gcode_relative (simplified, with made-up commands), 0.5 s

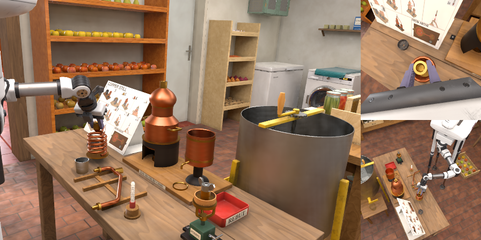R 824 63 161, 57 8 -82, 14 -99 0, 30. Base. Camera -240 -615 567, 92 28 -28, 31 -95 6

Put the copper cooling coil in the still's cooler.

G91 G1 X-22.7 Y-89.9 Z68.9 A-0.2 B0.0 C-7.7 S0.3
